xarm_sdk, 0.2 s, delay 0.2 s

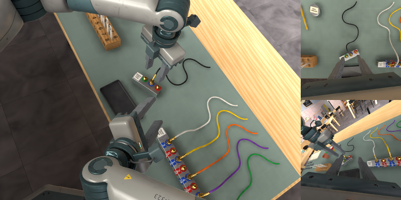R 566 125 169, 77 34 -55, -11 -77 -63, 60. L 672 250 111, 0 0 -100, 3 -100 0, 50. Camera 375 1 731, 33 26 -91, 80 -58 13
right.set_servo_cartesian([566.3, 125.2, 169.5, -131.1, -33.6, -40.4])
right.set_gripper_position(398)
left.set_servo_cartesian([672.5, 249.5, 110.7, 180.0, 0.0, 2.0])
left.set_gripper_position(330)

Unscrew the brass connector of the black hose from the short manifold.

right.set_servo_cartesian([553.5, 171.2, 135.5, -153.1, -68.4, -4.1])
left.set_servo_cartesian([672.4, 249.8, 110.9, 180.0, -0.1, 2.0])
